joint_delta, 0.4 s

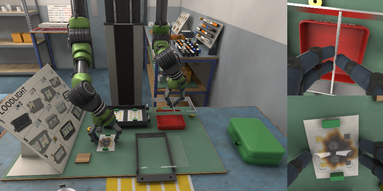R joints -11 25 50 41 -72 89, 590 -56 791, 0 -1 -100, 0 -100 1, 64, tips 0 -41 145, 12 40 146, -12 40 146. L joints -3 -5 103 -35 -98 -92, 429 252 862, 0 -10 -100, 0 100 -10, 0, tips 0 8 145, 12 -7 146, -12 -7 146. Torso joints 718. Base. Camera 1183 70 1347, -87 4 -50, 5 100 1

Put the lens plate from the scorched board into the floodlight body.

R500504482503511490499t500500500i500500500m500500500 L500501499500500500501t500488495i500513494m500511495 B500500500
